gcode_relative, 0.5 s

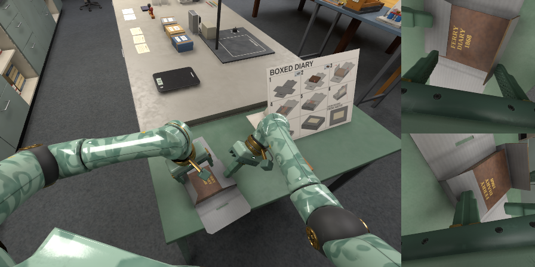R 429 9 40, -44 48 -76, -39 66 64, 0. L 395 109 66, 18 -20 -96, -65 71 -27, 96. Base. Camera 111 19 610, 62 17 -76, 26 -97 0

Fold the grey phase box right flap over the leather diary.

T1 G91 G1 X0.0 Y0.0 Z0.0 A0.0 B0.0 C0.0 S0.4
T2 G91 G1 X11.2 Y-9.0 Z-14.5 A3.1 B9.7 C-0.2 S95.8
